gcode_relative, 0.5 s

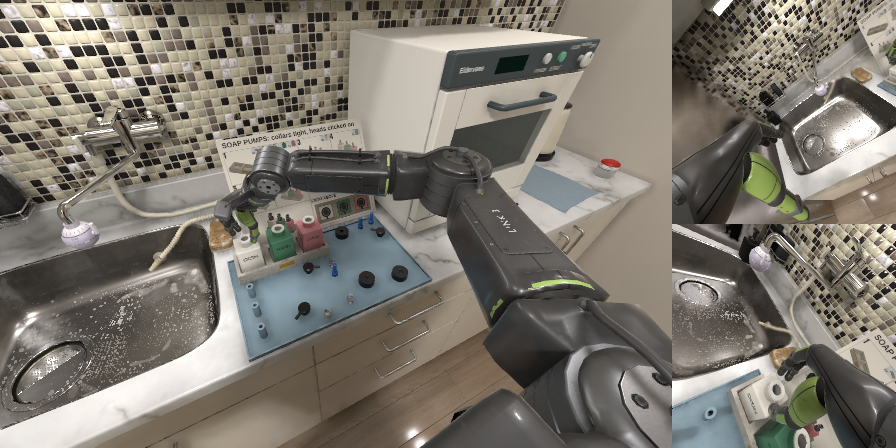R 591 -62 985, 5 1 -100, 85 53 4, 40, tips 15 19 125, 24 75 126, 7 74 126, -10 41 64, -21 39 58. L 364 422 1268, 0 0 -100, -100 0 0, 96, tips 15 12 123, 21 -106 124, 4 -106 125, -13 -107 122, -28 -104 102. Base. Head -28 41. Camera 97 -38 1406, 66 -36 -66, -47 -88 0

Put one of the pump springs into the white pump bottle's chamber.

T1 G91 G1 X-60.5 Y-52.1 Z0.8 A-0.3 B0.7 C0.0 S27.8
T1 M100 (thumb) 0.1 7.2 -0.6
T1 M100 (index) 0.1 -6.2 -0.5
T1 M100 (middle) 0.0 -5.6 -0.6
T1 M100 (ring) 0.0 -0.4 1.1
T1 M100 (little) 0.2 0.3 1.0
T2 G91 G1 X-0.2 Y-0.3 Z0.2
